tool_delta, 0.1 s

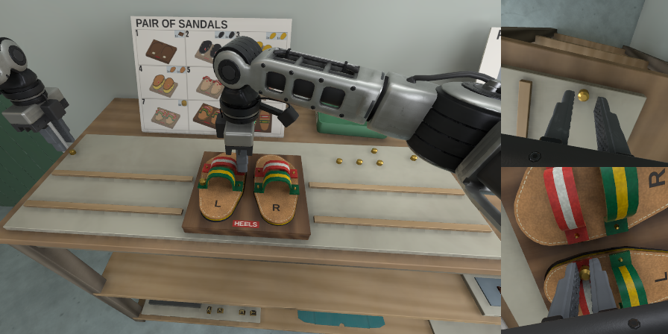R -16 348 349, 0 100 0, -6 0 -100, 13. L -471 376 451, 0 100 0, 7 0 100, 24. Base. Head 3 46. Camera 425, 0 72 70, 100 0 0

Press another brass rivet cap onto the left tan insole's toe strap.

R500499505500500499487 L501499512500501499500 B500500500 E499500
